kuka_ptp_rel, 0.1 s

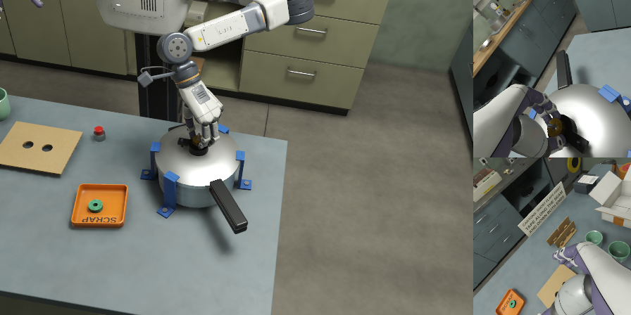R joints 108 57 -66 131 -105 99 -26, 482 -177 1155, 57 59 -58, 50 -80 -33, 96, tips 15 -12 123, 21 106 124, 4 106 125, -13 107 122, -28 104 102. L joints 115 43 -115 103 72 -93 112, 578 277 955, 0 0 -100, -57 -82 0, 22, tips 16 -28 125, 24 -65 125, 6 -65 125, -9 -40 61, -21 -40 55. Torso joints 598. Camera 1412 413 1777, -69 -3 -72, -14 99 9

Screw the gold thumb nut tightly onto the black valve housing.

L: PTP_REL {A1 -0.11, A2 3.74, A3 0.73, A4 1.85, A5 -1.30, A6 6.21, A7 -10.84}
L: GRIP(7.0)
L: SET_ring({ring_x -0.5, ring_y 0.0, ring_z -0.9})
L: SET_little({little_x -0.2, little_y -0.2, little_z -1.3})
